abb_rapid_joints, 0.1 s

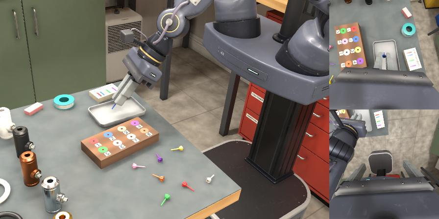R joints -23 21 4 91 -20 78 32, 433 -104 278, 0 0 -100, 0 -100 0, 110. L joints -38 59 -27 93 -35 4 45, 605 12 53, 57 -11 -81, -20 -98 0, 10. Torso joints 502. Camera 985 688 551, -51 -65 -56, -82 57 8
T_ROB_R: MoveAbsJ [-22.7,21.0,3.7,90.7,-19.7,78.3,32.0], vmax, fine, tool0;
T_ROB_R: g_MoveTo 110.0;
T_ROB_L: MoveAbsJ [-38.3,59.0,-27.0,93.2,-34.5,4.4,45.4], vmax, fine, tool0;
T_ROB_L: g_MoveTo 10.0;
Set_torso [501.8];

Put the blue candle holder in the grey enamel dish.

T_ROB_L: MoveAbsJ [-49.0,67.4,-40.9,98.3,-28.7,-11.2,51.6], vmax, fine, tool0;
T_ROB_L: g_MoveTo 7.3;
